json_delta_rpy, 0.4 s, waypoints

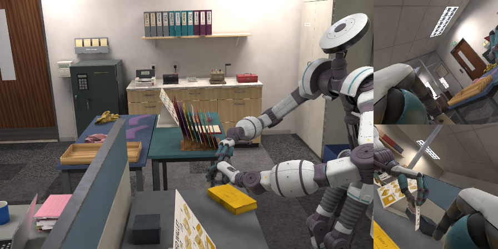R 652 -99 948, 44 47 -77, 52 56 64, 16, tips 22 32 154, 23 84 155, 9 54 92. L 762 123 966, 46 -58 -68, -36 58 -73, 0, tips 21 -49 153, 30 -65 154, 5 -66 154. Base. Camera 1187 1667 1714, -19 -94 -28, -98 20 -3

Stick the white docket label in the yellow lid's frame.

{"right": {"position": {"x": 34.8, "y": 42.2, "z": -19.7}, "rotation": {"roll": 0.0, "pitch": 0.0, "yaw": 4.4}, "thumb": {"thumb_x": -0.3, "thumb_y": -0.4, "thumb_z": -0.1}, "index": {"index_x": 0.0, "index_y": 0.1, "index_z": 0.1}, "middle": {"middle_x": 0.0, "middle_y": -0.1, "middle_z": 0.0}}, "left": {"position": {"x": -91.0, "y": -51.6, "z": -14.0}, "rotation": {"roll": 2.7, "pitch": 5.5, "yaw": -16.8}, "thumb": {"thumb_x": 1.0, "thumb_y": -8.0, "thumb_z": -2.3}, "index": {"index_x": -0.5, "index_y": 7.4, "index_z": -2.9}, "middle": {"middle_x": 0.4, "middle_y": 3.9, "middle_z": -1.8}}, "base": {"forward": 0.1, "left": 0.0, "turn_left": 0.0}}
